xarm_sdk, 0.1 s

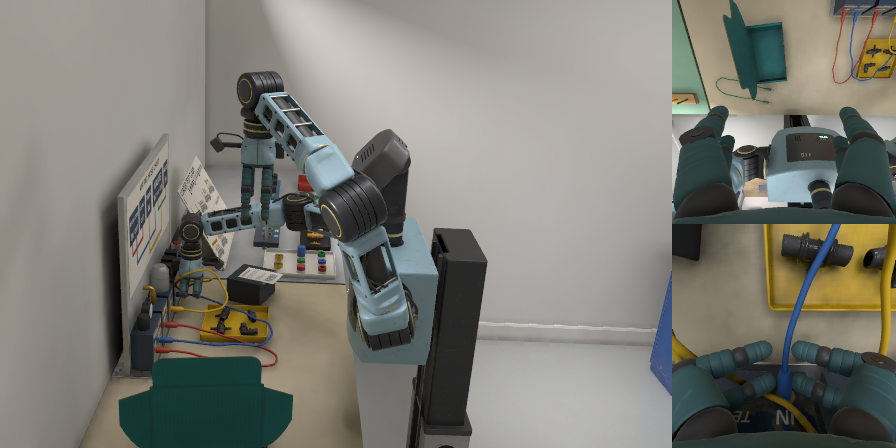R 541 -447 45, 0 0 -100, -2 100 0, 15, tips 19 -17 107, 19 14 106, -19 15 106, -19 -16 107. L 331 108 544, 0 0 -100, 0 -100 0, 112, tips 19 66 131, 19 -66 131, -19 -66 131, -19 66 131. Base. Camera 256 1503 1032, -5 -93 -35, -100 3 6
right.set_servo_cartesian([540.7, -446.7, 45.4, 180.0, -0.1, -178.6])
right.set_gripper_position(117)
right.move_thumb(18.6, -17.5, 107.1)
right.move_index(18.6, 14.1, 106.5)
right.move_middle(-18.6, 14.5, 106.4)
right.move_ring(-18.6, -15.9, 106.6)
left.set_servo_cartesian([331.5, 108.1, 544.4, 179.9, 0.1, 0.1])
left.set_gripper_position(850)
left.move_thumb(18.6, 66.1, 131.0)
left.move_index(18.6, -66.1, 131.0)
left.move_middle(-18.6, -66.1, 131.0)
left.move_ring(-18.6, 66.1, 131.0)
base.move(0.0, 0.0, 0.0)

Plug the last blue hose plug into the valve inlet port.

right.set_servo_cartesian([527.2, -445.3, 63.3, 179.9, -0.1, -178.6])
right.set_gripper_position(0)
right.move_thumb(18.6, -7.5, 101.1)
right.move_index(18.6, 1.0, 97.5)
right.move_middle(-18.6, 1.5, 97.4)
right.move_ring(-18.6, -0.9, 97.6)
left.set_servo_cartesian([331.2, 107.7, 544.6, 180.0, 0.2, 0.1])
